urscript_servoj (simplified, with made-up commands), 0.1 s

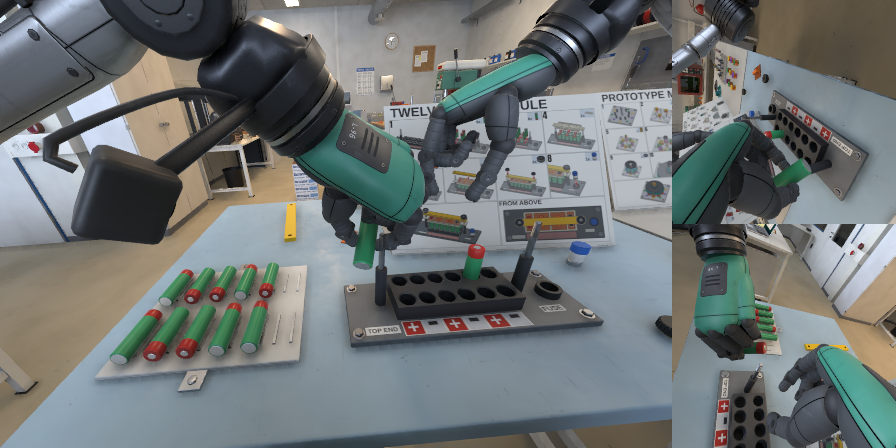R joints 115 32 -50 78 110 -97 -12, 555 -80 178, -19 11 -98, 31 95 5, 15, tips 15 26 124, 16 68 125, 7 43 74, -10 41 65, -21 38 58. L joints 133 42 -74 117 99 -73 -26, 495 19 138, 55 11 -82, 5 99 16, 6, tips 15 -32 124, 15 -61 125, 7 -45 63, -10 -43 56, -22 -42 51. Torso joints 75. Base. Head 9 4. Camera 268 14 268, 89 15 -44, 14 -99 -6
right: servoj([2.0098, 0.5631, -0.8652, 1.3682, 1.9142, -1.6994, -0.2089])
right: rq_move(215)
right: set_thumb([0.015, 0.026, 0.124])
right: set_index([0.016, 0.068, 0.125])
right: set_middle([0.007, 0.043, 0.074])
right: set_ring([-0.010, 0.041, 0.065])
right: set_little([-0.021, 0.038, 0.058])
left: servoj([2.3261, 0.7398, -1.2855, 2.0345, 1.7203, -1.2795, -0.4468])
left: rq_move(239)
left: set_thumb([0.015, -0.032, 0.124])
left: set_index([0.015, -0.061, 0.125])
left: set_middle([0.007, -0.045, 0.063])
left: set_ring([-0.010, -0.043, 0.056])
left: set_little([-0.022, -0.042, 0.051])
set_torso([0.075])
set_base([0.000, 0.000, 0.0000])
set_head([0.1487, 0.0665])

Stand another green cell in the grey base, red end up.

right: servoj([2.0124, 0.4916, -0.8460, 1.2534, 2.0103, -1.7416, -0.2351])
right: rq_move(216)
right: set_ring([-0.010, 0.041, 0.066])
right: set_little([-0.021, 0.039, 0.059])
left: servoj([2.3732, 0.6814, -1.2672, 2.0798, 1.6547, -1.2671, -0.4203])
left: rq_move(255)
left: set_thumb([0.018, -0.060, 0.112])
left: set_index([0.021, -0.037, 0.114])
left: set_middle([0.007, -0.044, 0.063])
left: set_ring([-0.011, -0.043, 0.056])
left: set_little([-0.021, -0.041, 0.051])
set_head([0.1476, 0.0686])
